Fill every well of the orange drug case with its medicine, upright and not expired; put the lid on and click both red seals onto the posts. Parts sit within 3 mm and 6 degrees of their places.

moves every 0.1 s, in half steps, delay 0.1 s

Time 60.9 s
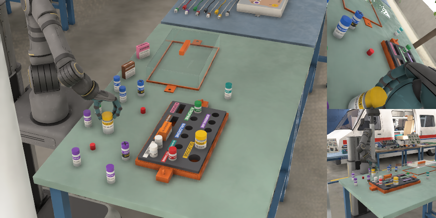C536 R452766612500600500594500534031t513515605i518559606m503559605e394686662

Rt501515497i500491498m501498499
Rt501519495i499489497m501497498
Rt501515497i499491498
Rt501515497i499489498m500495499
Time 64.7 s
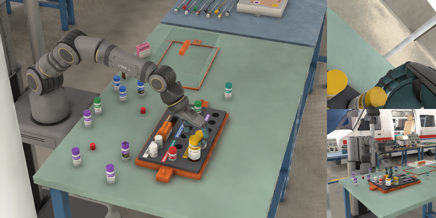C536 R522757567500600500587500450029t513517605i518558605m504558605e430704616

R500514500
R500514500
R499514498
R499516498
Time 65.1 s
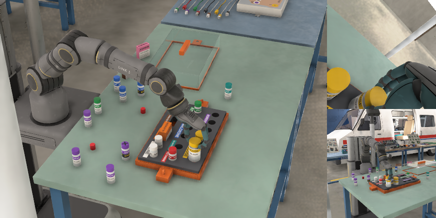C536 R522759567500600501587500450029t514517605i518558605m504558605e430705616

R499516498
R500516500
R500514500
R500514500
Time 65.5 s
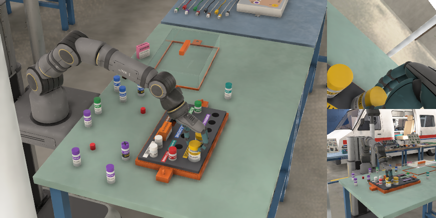C536 R522762567500600501587500450029t514517605i518558605m504558605e430705616

R500512500
R500510500
hold
hold
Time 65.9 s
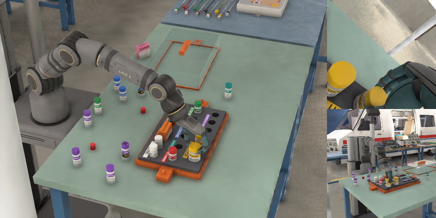C536 R522764567500600501587500450029t514517605i518558605m504558605e430705616

hold
Rt501511498i499493499m500497499
Rt500501500i500500501m500500501
Rt500499500i500501500m500501500
Rt500498500i500501500m500502500
Ri500502499m500502499
R500498500t500498500i500503500m500503500
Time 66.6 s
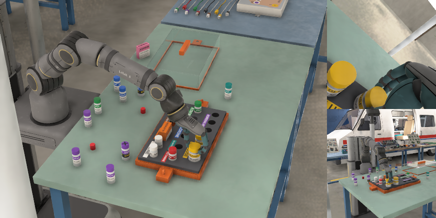C536 R522764567500600501587500450033t514514605i518560606m503560605e430705616

R500480500t500493500i500508500m500508500
R495462498t499495500i500507500m500507500
R469448491t499498500
R434448480
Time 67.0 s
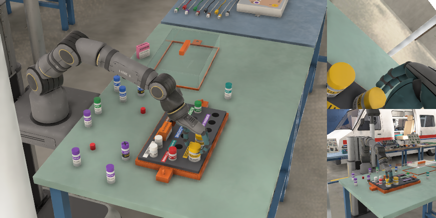C536 R522761567500600501587500450045t514510605i518567606m503567605e429704616

R400460470
R377474466
R365488462
R361494462
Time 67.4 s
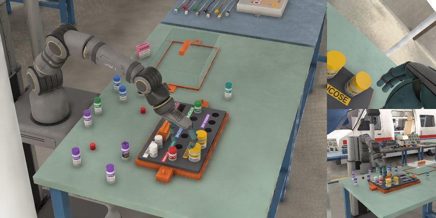C536 R507755563501600501587500450045t513511605i518568606m503568605e417696618

R358498461
R358500461
R360502460
R363506461
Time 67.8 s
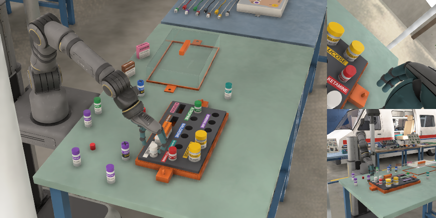C536 R484754557501600501587500450045t513511605i518568606m503568605e406691623

R370516463
R383526468
R413534476499502503500
R445536485
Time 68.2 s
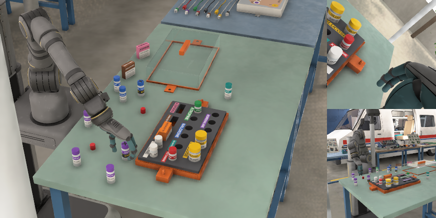C536 R464757551501600501587500450045t513511605i518568606m503568605e400689625

R474526493
R490516495500500500500
hold
hold
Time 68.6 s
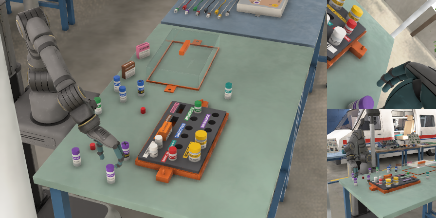C536 R459761550500600500586500450045t513511605i518568606m503568605e399689625

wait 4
R503500501
hold
hold
R501514502t500506500i499495500m500495500
